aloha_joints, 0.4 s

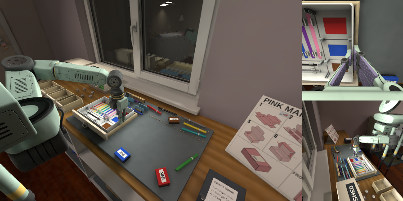R joints -81 107 90 131 78 79 -49, 576 95 61, 1 1 -100, 0 -100 -1, 3. Torso joints 585. Base. Camera 207 -396 563, 67 51 -54, 61 -79 0
[-1.418, 1.867, 1.574, 2.286, 1.360, 1.379, -0.853, 0.03, 0.585, 0.000, 0.000, 0.000]

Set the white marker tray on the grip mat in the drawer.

[-1.403, 1.867, 1.592, 2.288, 1.379, 1.375, -0.864, 0.15, 0.585, 0.000, 0.000, 0.000]
